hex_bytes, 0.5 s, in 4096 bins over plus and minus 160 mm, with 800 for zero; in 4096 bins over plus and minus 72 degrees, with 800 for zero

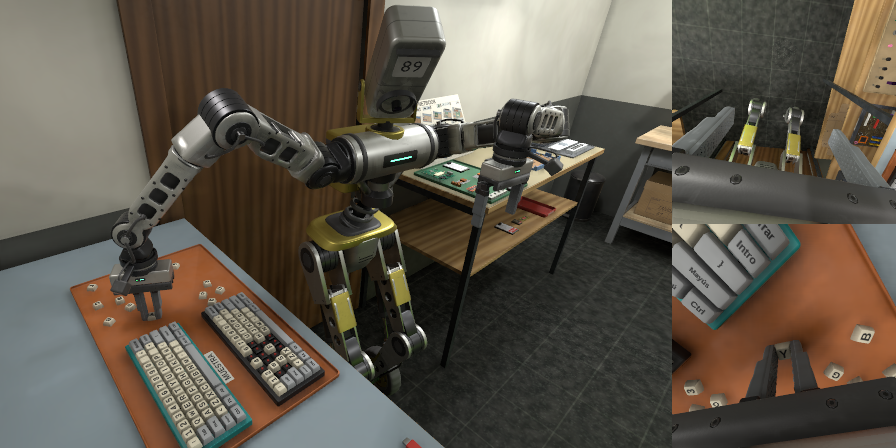R -377 601 674, 0 100 0, -97 0 -24, 17. L 358 376 768, 0 100 0, -82 0 -57, 110. Base. Camera 619, 2 47 88, 100 -4 0

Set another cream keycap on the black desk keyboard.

91A6606537FB802913E69800800800800800800000800800800
